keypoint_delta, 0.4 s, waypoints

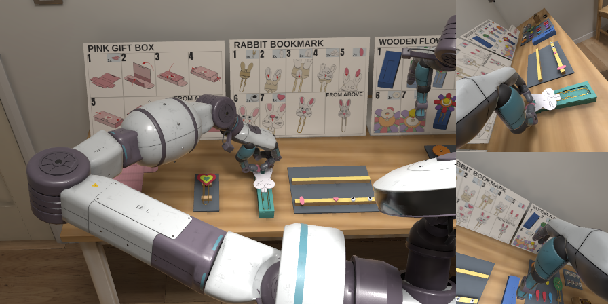R 461 756 1014, 0 100 0, 17 0 99, 119, tips 21 -14 152, 30 130 154, 6 130 155. L 76 1009 1011, 0 100 0, -95 0 -32, 0, tips 24 -44 134, 27 -70 136, 9 -55 84. Base. Camera 1049, -1 68 73, 100 1 0

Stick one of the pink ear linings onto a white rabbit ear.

R500500500 L496512503501501499501501499t501499500i501502499m500500500 B500500500
